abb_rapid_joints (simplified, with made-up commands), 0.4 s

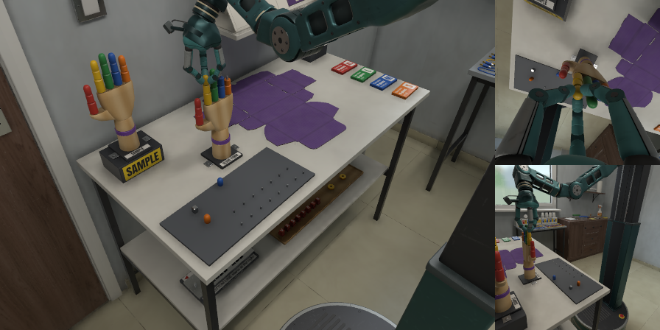R joints 5 47 61 42 -105 100, 616 23 290, 1 0 -100, -5 -100 0, 10, tips 0 -13 151, 12 7 151, -12 7 151. Torso joints 805. Base. Camera -147 542 790, 57 -49 -66, -66 -75 -1
MoveAbsJ [5.1,47.1,60.8,41.6,-104.7,99.6], v10, fine, tool0;
g_MoveTo 10.2;
Set_thumb [0.0,-12.7,151.3];
Set_index [11.7,6.8,151.3];
Set_middle [-12.1,7.0,150.9];
Set_torso [805.5];
Set_base [0.0,0.0,0.0];

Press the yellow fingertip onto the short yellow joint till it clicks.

MoveAbsJ [5.0,48.3,53.1,40.7,-100.8,95.6], v80, fine, tool0;
g_MoveTo 16.7;
Set_thumb [0.0,11.3,136.1];
Set_index [-17.3,-10.2,128.5];
Set_middle [17.1,-9.5,127.9];
Set_torso [804.5];
